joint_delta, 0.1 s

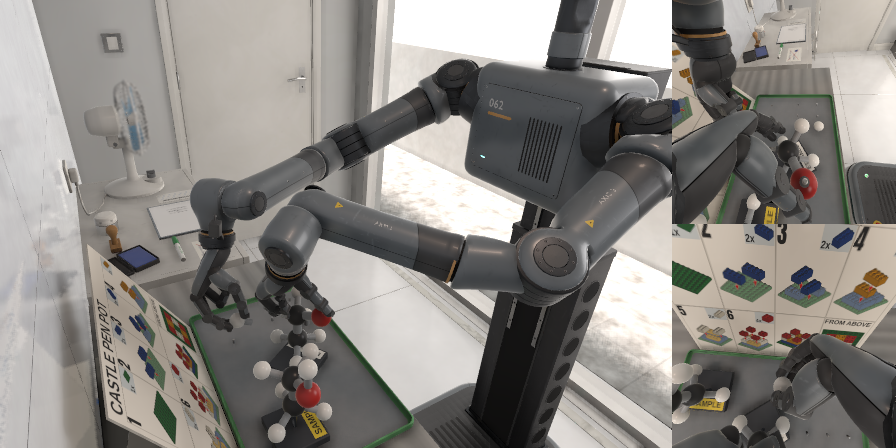R joints 56 29 -44 61 65 -76 62, 682 -101 946, -40 51 -76, 78 -25 -58, 19, tips 17 29 123, 25 64 124, 6 65 124, -14 43 56. L joints 57 17 -46 70 73 -82 -2, 572 -46 967, -45 9 -89, -45 84 31, 96, tips 17 13 122, 29 -106 123, 6 -107 125, -13 -41 66. Torso joints 742. Base. Camera 839 536 1481, -44 -76 -47, -87 49 2

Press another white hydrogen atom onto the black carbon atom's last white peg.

R500500500500500500500485t503523492i499490497m500489496r500500500 L515497507489506491498500t500500500i500499500m500500500r500500500 B500500500
